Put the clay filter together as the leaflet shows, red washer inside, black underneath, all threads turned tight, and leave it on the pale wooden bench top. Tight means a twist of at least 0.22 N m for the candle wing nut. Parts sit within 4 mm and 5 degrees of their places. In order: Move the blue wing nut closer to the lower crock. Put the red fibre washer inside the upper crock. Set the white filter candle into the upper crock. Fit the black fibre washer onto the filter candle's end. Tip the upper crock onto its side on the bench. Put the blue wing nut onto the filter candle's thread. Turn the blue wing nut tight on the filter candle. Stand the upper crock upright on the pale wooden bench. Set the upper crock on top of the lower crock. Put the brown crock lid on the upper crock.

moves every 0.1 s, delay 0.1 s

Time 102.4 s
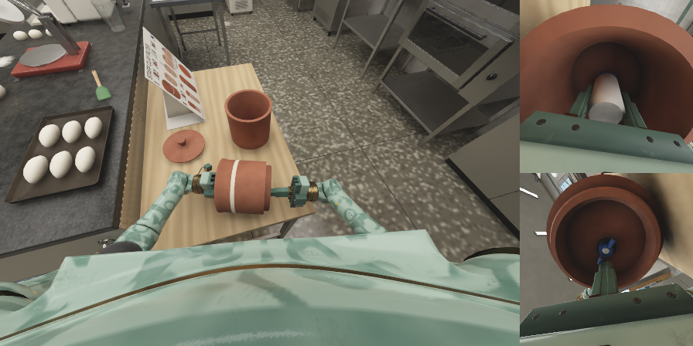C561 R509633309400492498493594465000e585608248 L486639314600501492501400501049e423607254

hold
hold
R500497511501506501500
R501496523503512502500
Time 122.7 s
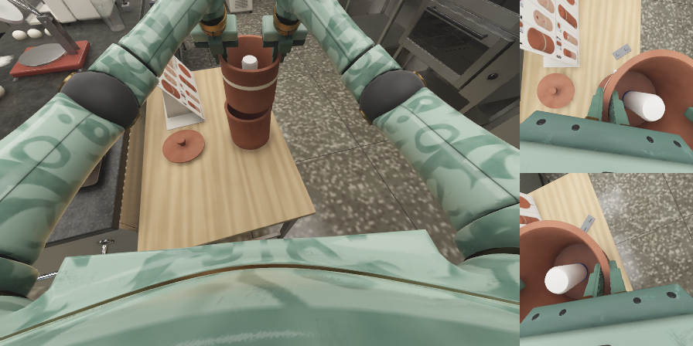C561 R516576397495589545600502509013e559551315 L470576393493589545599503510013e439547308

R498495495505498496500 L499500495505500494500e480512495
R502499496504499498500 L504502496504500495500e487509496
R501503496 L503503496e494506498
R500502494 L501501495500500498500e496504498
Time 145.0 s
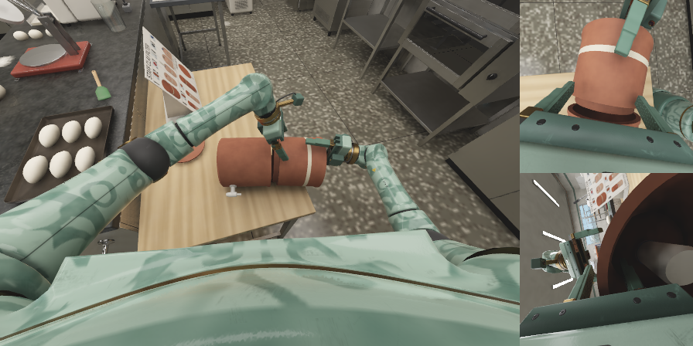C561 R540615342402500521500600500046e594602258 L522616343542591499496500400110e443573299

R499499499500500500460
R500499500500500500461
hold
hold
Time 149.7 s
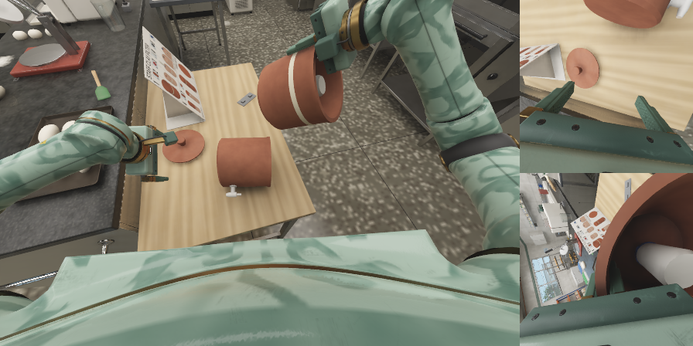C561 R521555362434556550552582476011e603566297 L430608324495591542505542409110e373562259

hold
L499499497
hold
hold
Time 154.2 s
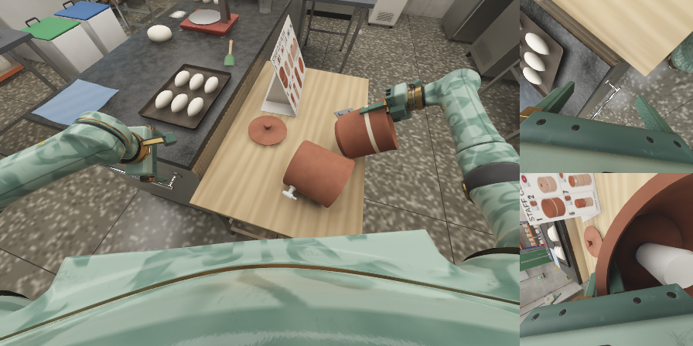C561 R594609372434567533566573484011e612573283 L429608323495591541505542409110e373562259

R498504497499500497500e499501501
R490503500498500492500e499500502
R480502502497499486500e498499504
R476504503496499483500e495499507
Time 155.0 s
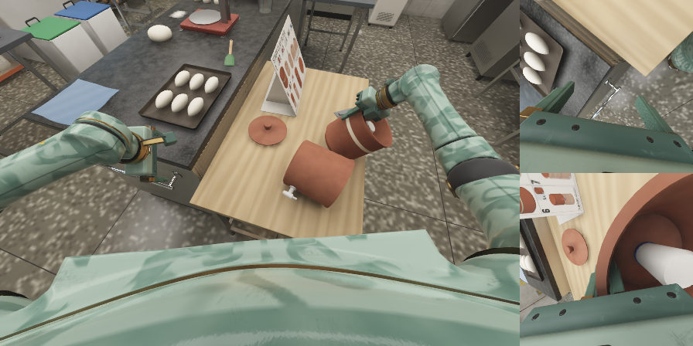C561 R582618375457586528584549478011e608574287 L429608324495591542505542409110e373562259

R478510503497499484500e482500515
R480511503497498485500e479500515
R481512502497498485500e477500516
R483513502497499485500e476500514
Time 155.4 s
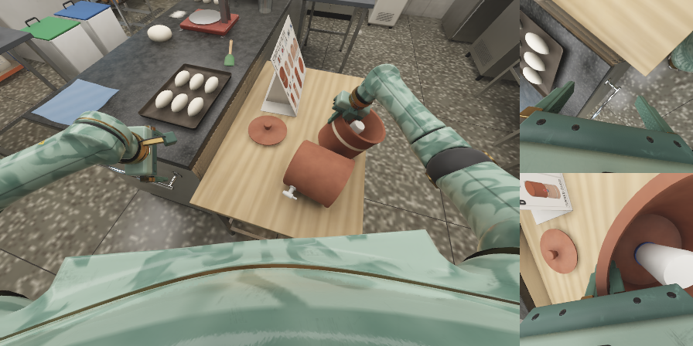C561 R573625377478595523593527476011e599575294 L429608324495591542505542409110e373562259

R485512502498499486500e477500513
R488509501498499489500e480499510
R491505500499499491500e485499507
R494502500500499493500e490499504
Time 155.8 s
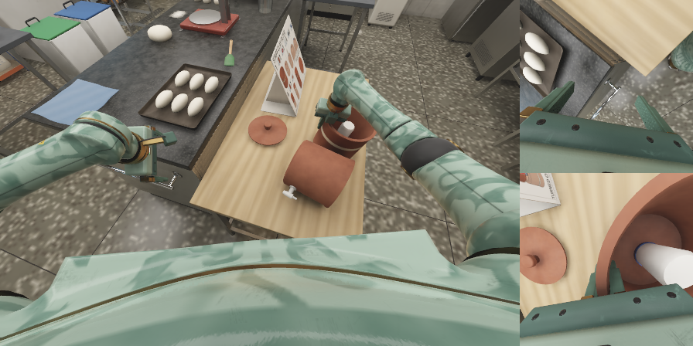C561 R567633379498598517597507476011e589575300 L429608324495591542505542409110e373562259

R496500499500499495500
hold
hold
hold
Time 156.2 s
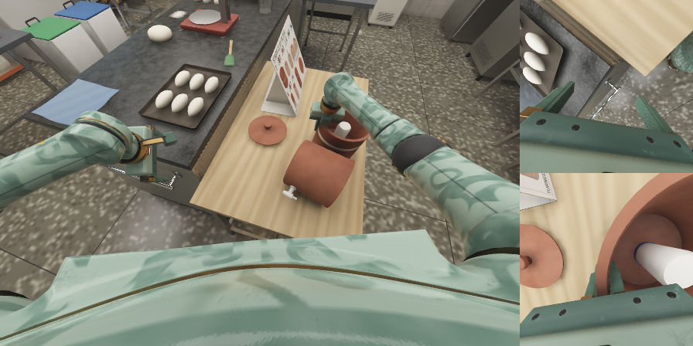C561 R565635379503599516597501476011e585575301 L429608324495591542505542409110e373562259

R500499500501500499529
hold
hold
hold
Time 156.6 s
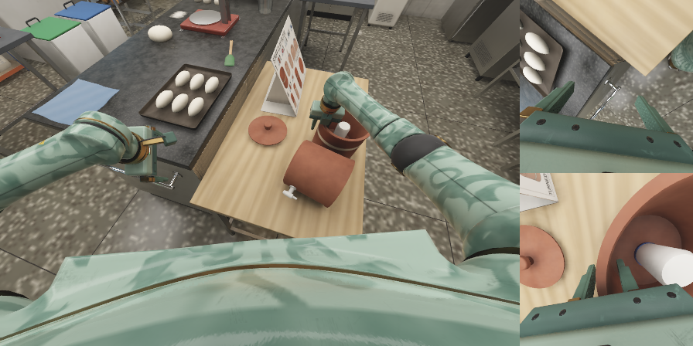C561 R565635380503599517597501476040e585575302 L429608324495591542505542409110e373562259

hold
R500500499
hold
hold
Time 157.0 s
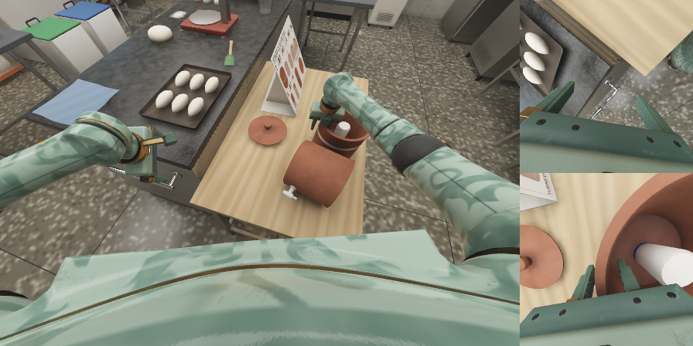C561 R565635379504598517597501476040e585575302 L429608324495591542505542409110e373562259

hold
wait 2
R499501500
hold
hold
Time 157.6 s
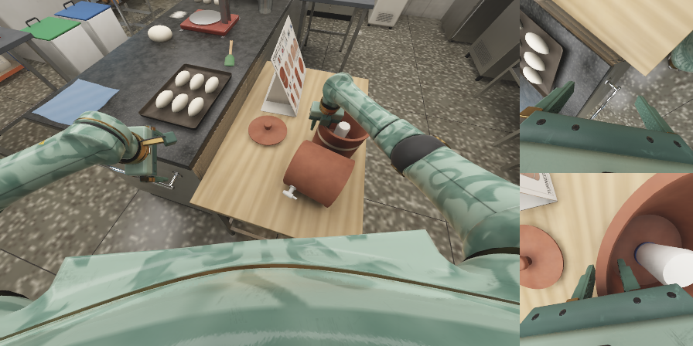C561 R565636379504599517597500476040e585575302 L429608324495591542505542409110e373562259

hold
R500476498
R500453496
R500445495
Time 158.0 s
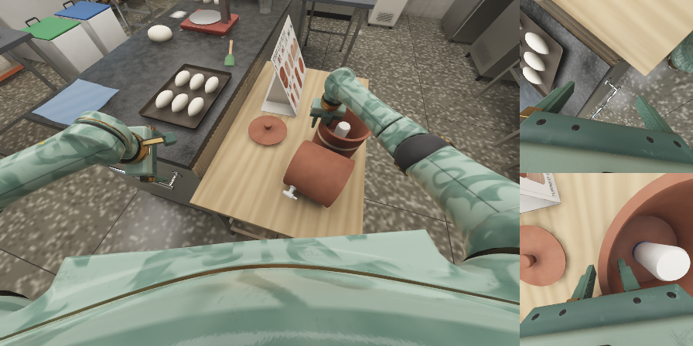C561 R564628379504598517597500476040e586574302 L429608324495591542505542409110e373562259

R500445495500500500500
R500448497503502504500
R502453498506503509503
R508458498509504512500
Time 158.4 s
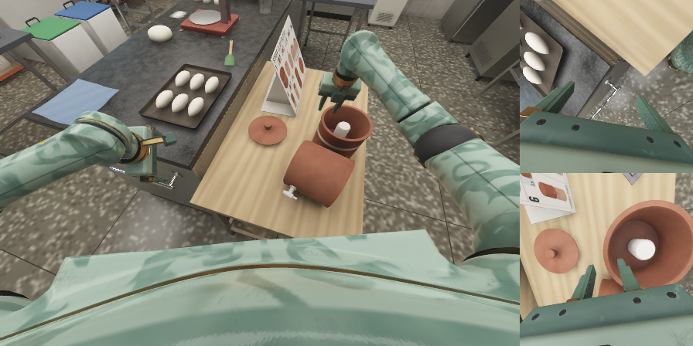C561 R565603377498597523596508475042e596567301 L429608324495591542505542409110e373562259

R513462498510505514500
R518467496509505516500
R521472493509504517503
R523479487510504516500
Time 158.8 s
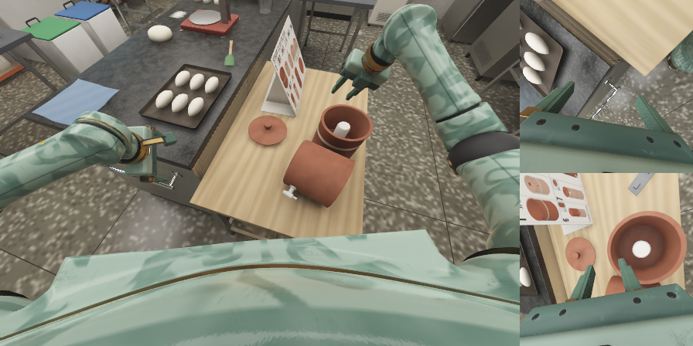C561 R571590376482591536591530471046e606566296 L429608324495591542505542409110e373562259

R524484482509504516500
R524491476509504517500
R522498472508504517500
R519503468507503515500e530496444
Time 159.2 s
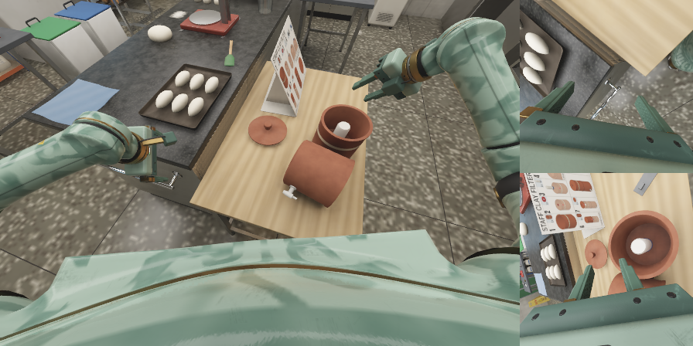C561 R582584365461576552577558472046e624568272 L429608324495591542505542409110e373562259

R515507467506502514500e526492444
R511510466506502514500e514504446
R508514464506502513500e497527446
R508517461505502513500e485538445
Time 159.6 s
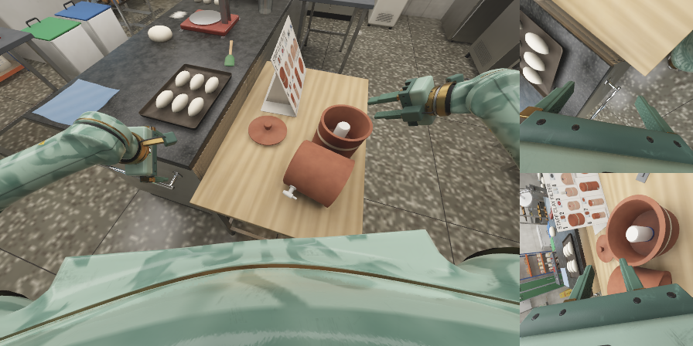C561 R586587352450563559564573477046e631567254 L429608324495591542505542409110e373562259

R506521457505502514500e476539443
R503524454505502514500e468537442
R501526453505501514500e462532444
R497527453505500515500e458527449
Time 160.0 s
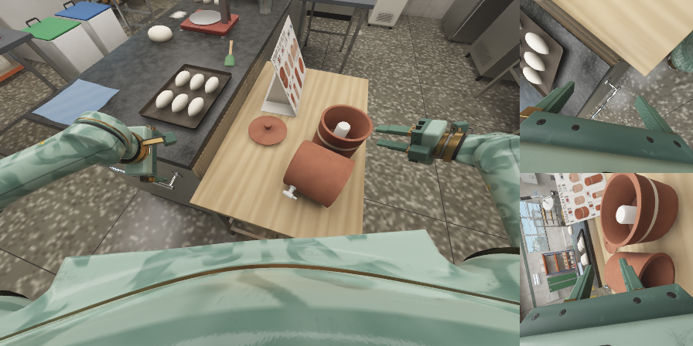C561 R588596333440546565547587482046e621584229 L429608324495591542505542409110e373562259

R493528454505500516500e455521454
R491528456505500516500e453518461
R489525460506499517500e454516472
R486522467506498518500e461513482
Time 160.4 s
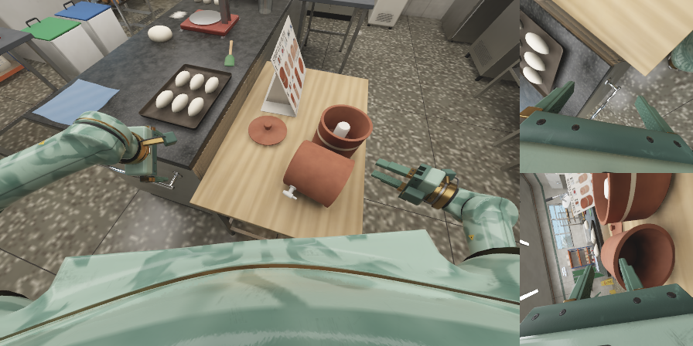C561 R585609312431521569522597492046e596595206 L429608324495591542505542409110e373562260

R484515481505498517500
R484509493504498515500
R489505499503498509500
hold
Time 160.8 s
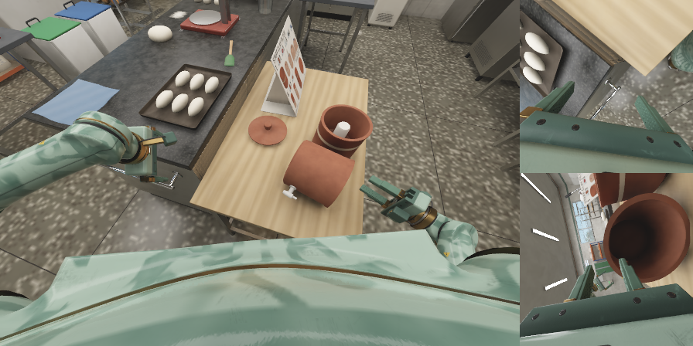C561 R579614307427502568502600499046e588599205 L429608324495591542505542409110e373562259

hold
hold
hold
R488502512500499502500
R478504524501499503500
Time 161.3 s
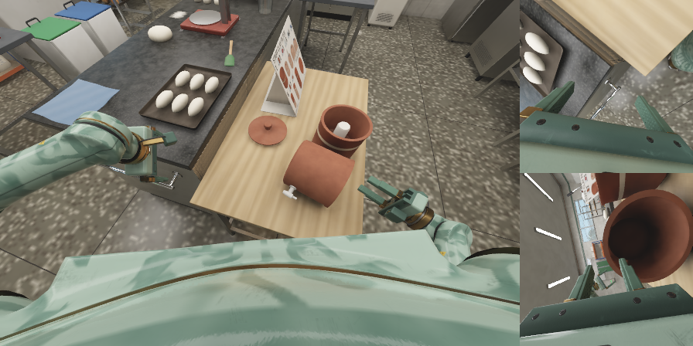C561 R579614307427502568502600499046e588599205 L429608324495591542505542409110e373562259

R476502525501499502500
R477500521
R477499519
R478499519
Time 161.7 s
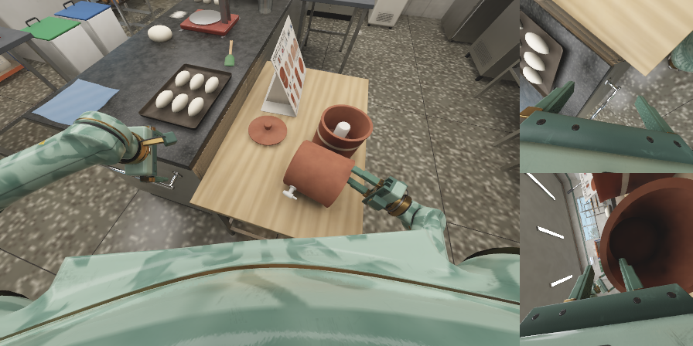C561 R569615317426499567498600500046e585604213 L429608324495591542505542409110e373562259

R478499520
R479499518
R487499511e491505509
R495500504
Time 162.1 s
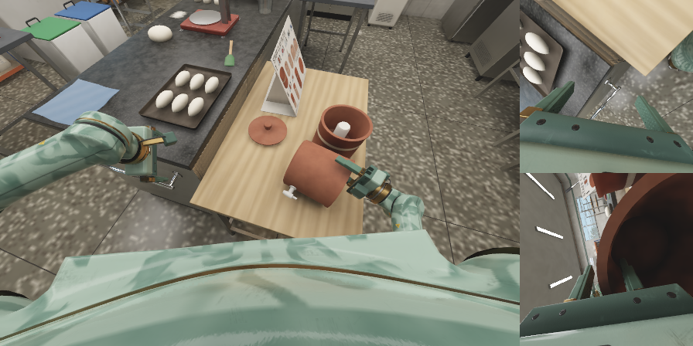C561 R559615326426499567498600500046e581607219 L429608324495591542505542409110e373562259

R499500501
hold
hold
R500500500500500500460
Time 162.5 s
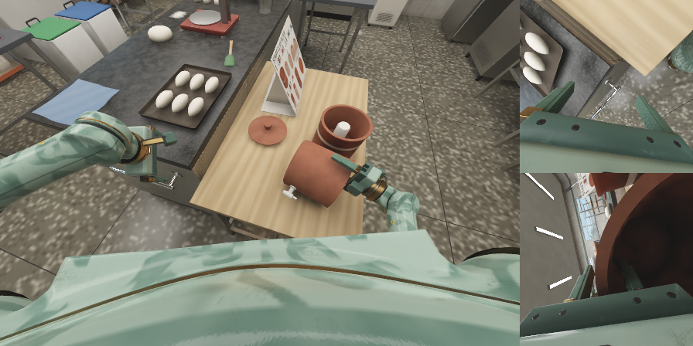C561 R558615327426499567499600500046e579607220 L429608324495591542505542409110e373562259

R500500499500500500460
R500500499500500500471
R500498500
hold
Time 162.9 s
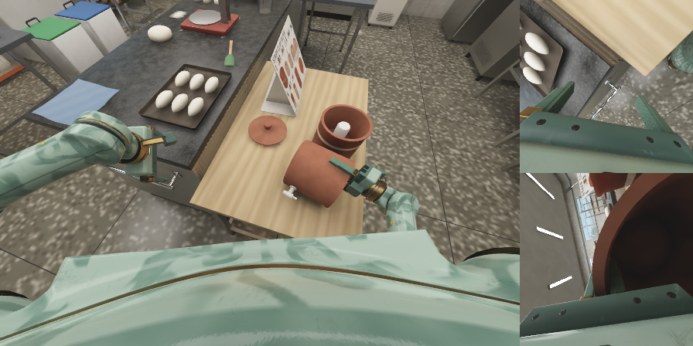C561 R558615327426499567498600501012e579608220 L429608324495591542505542409110e373562259

hold
R501486499498499496500
R505475497496498492500
R513474491495496489500
R519471486499495490500
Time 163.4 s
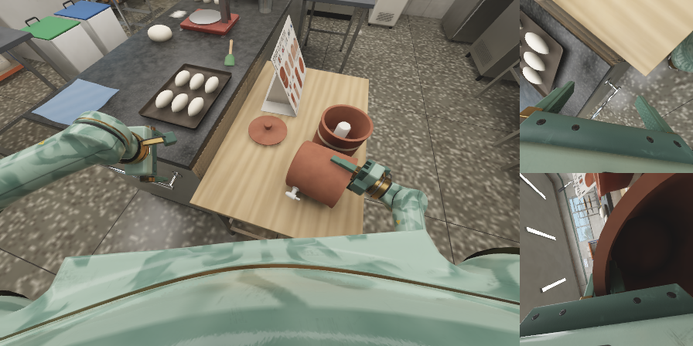C561 R559612326425510566508599494012e585605218 L429608323495591541505542409110e373562259

R520475486499495490500
R517481488499495489500
R510484490498494489500e524485502
R504482493497494489500e524485508
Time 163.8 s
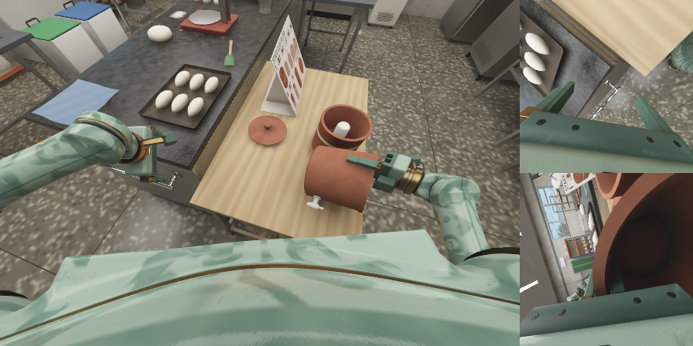C561 R567604320425534556533594486012e606594217 L429608324495591542505542409110e373562259

R496483498497494489500e526484514
R488485501497493489500e526483521
R483488504497492489500e524483529
R482493504496492488500e522483533
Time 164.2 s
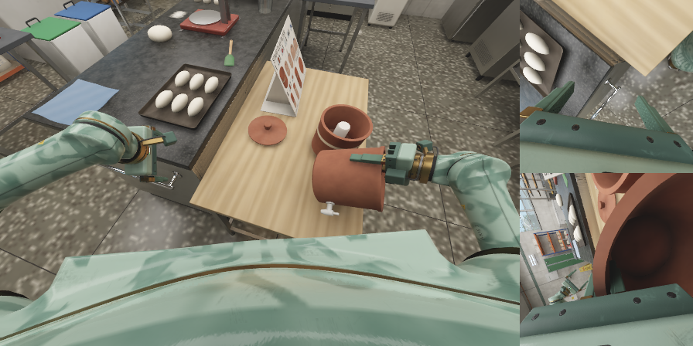C561 R564601319428554544552584483012e618586226 L429608324495591542505542409110e373562259

R487502503496493488500e517486530
R493509501497494490500e511490523
R498510499498497494500e504496511
R501507498e500499502
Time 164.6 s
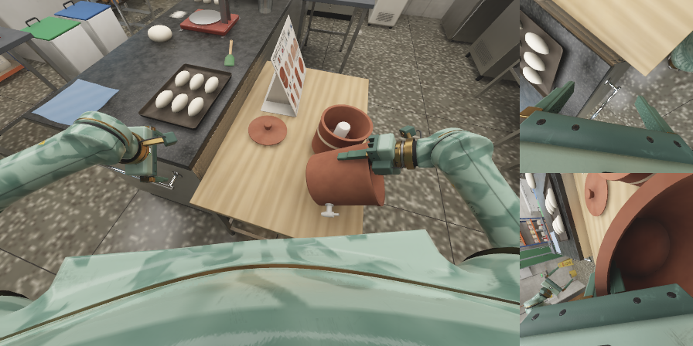C561 R559604320434567534566574484012e622583235 L429608324495591542505542409110e373562259

R502505498e499501499
R499505498499500497500e500500503
R489504501498500492500e502498517
R478502504497499487500e501498533
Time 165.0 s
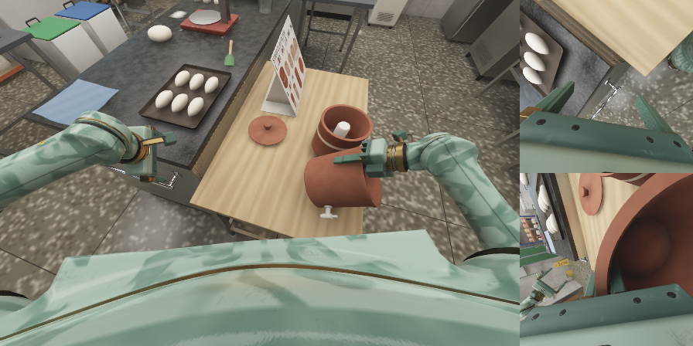C561 R559609321435568534567572483012e620585235 L429608324495591542505542409110e373562259

R474502505497499485500e497500541
R474503504497499485500e490504542
R476505503497499485500e483508540
R476506503497499485500e477509540
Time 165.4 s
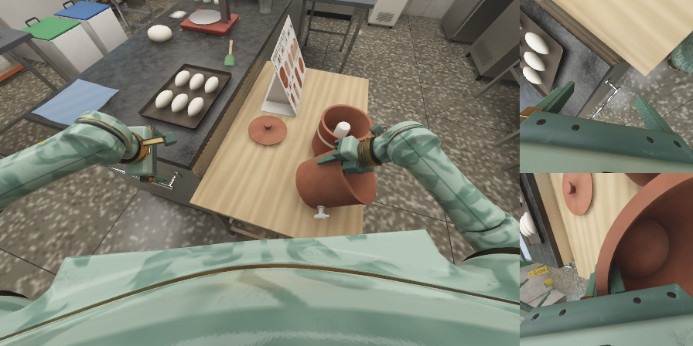C561 R548614323452583530581555479012e618587251 L429608324495591542505542409110e373562259

R477508504497498484500e474509539
R477509504497498485500e471508537
R479511504496499484500e469507534
R480513503496499484500e467506532
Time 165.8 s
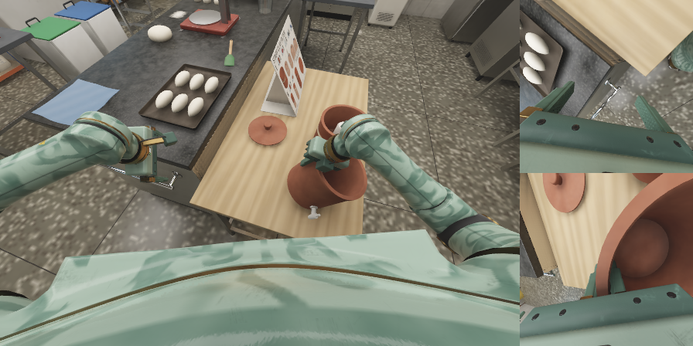C561 R537621326475594524592531477012e602593271 L429608324495591542505542409110e373562259

R481513503497498485500e469504526
R484513502497498485500e470502522
R487509502498499488500e476502516
R491507501499499490500e482501512
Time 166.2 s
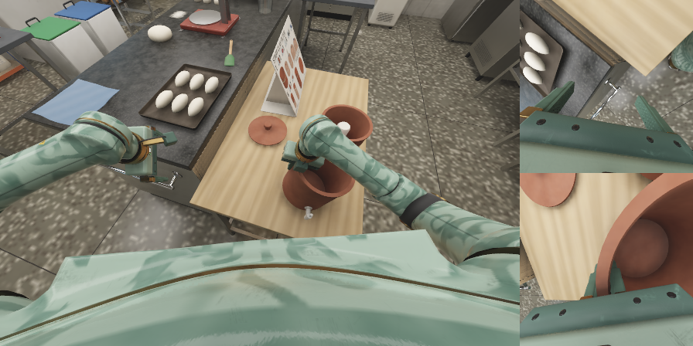C561 R530630328495598518597509476012e589595279 L429608324495591542505542409110e373562259

R495504500500499492500e487500509
R497500500500499494500e492500505
R499498499
hold
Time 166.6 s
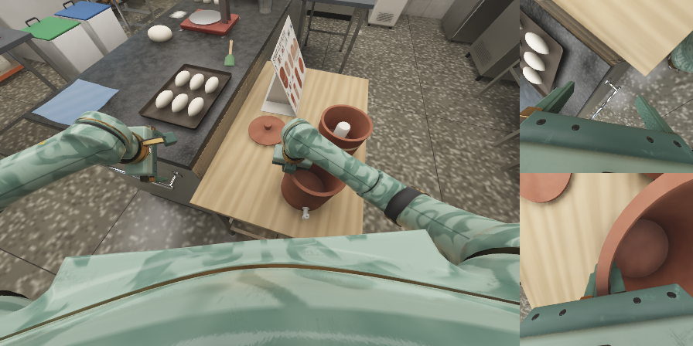C561 R527633328502599517597502476012e585595281 L429608324495591542505542409110e373562259

hold
R501501500501500498528
hold
R500502498
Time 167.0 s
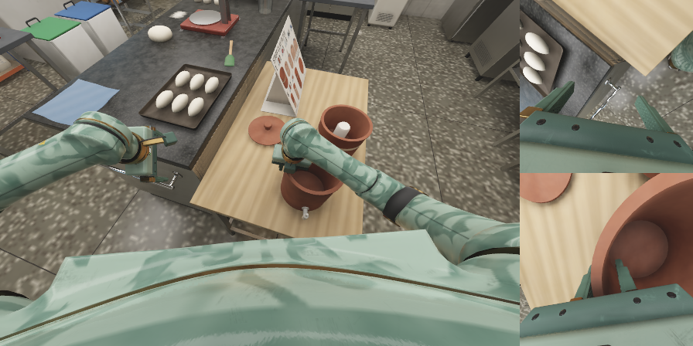C561 R527633329503598517597501476040e585596282 L429608324495591542505542409110e373562259

hold
hold
hold
hold
R499477498e502490513 L512499519501493497484
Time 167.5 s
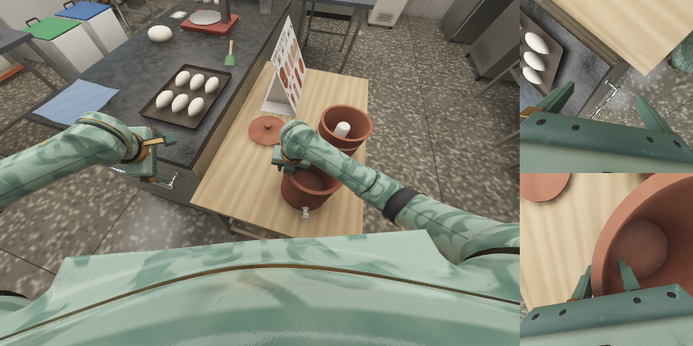C561 R527633328504598517597500476040e584596282 L429608324495591542505542409110e373562259

R497453497e508474530 L523499539502485493468
R498446498e514455543 L527499546502483492500
R499449498500500500500e516444544 L526499543502483492484
R502459501505500499500e513456529 L525499540502483492500
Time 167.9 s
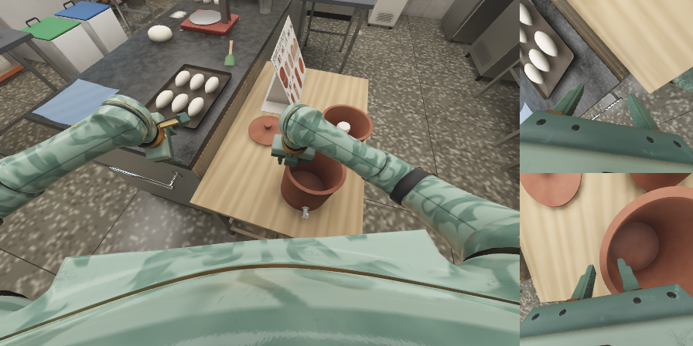C561 R526615327504598518597501477040e590578297 L439608339495590542527542414064e386569275

R507472507510500499500e511475512 L523499537503483492484
R517484520514499499500e516493496 L522499536503483491500
R528493530516499499500e521508483 L522499535503483491500
R538499533514500499500 L521499533503483492500
